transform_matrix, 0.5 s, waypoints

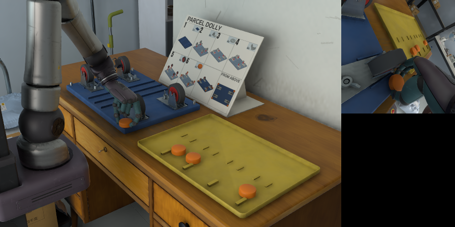R 355 72 37, -16 -10 -98, 48 -88 1, 35, tips 12 22 124, 23 72 124, 5 72 124, -10 43 56, -22 42 51. Base. Camera -258 -977 661, 54 71 -44, 80 -60 0
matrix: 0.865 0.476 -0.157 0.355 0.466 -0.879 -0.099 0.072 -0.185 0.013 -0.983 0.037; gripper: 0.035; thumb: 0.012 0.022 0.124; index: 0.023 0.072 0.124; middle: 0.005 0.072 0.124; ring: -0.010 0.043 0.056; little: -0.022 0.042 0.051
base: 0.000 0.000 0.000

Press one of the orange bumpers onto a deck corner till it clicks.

matrix: 0.860 0.479 -0.175 0.353 0.471 -0.878 -0.088 0.073 -0.196 -0.007 -0.981 0.039; gripper: 0.021; thumb: 0.018 0.059 0.110; index: 0.022 0.056 0.121; middle: 0.005 0.056 0.119; ring: -0.010 0.042 0.056
